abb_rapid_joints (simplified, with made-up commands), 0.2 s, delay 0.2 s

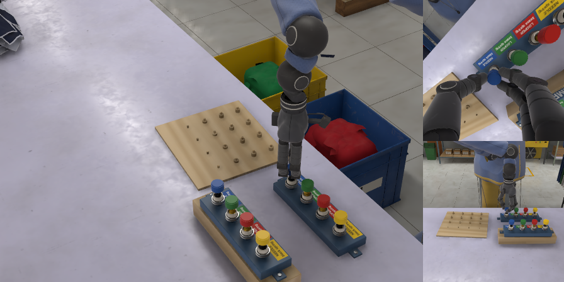R joints -24 117 21 121 -72 18 126, 578 -522 994, 0 1 -100, 99 14 0, 19, tips 0 -23 176, 15 19 177, -15 18 178. Torso joints 626. Base. Camera 1848 -162 2124, -71 -32 -62, -38 92 -4
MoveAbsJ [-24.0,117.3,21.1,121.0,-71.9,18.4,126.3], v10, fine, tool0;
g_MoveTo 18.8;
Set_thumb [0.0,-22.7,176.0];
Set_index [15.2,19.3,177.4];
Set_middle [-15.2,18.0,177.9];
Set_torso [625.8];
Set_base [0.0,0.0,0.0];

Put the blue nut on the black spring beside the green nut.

MoveAbsJ [-23.6,117.9,20.1,121.2,-70.9,18.5,156.7], v20, fine, tool0;
g_MoveTo 19.0;
Set_thumb [0.0,-23.8,176.0];
Set_index [15.2,20.4,177.4];
Set_middle [-15.2,19.1,177.9];
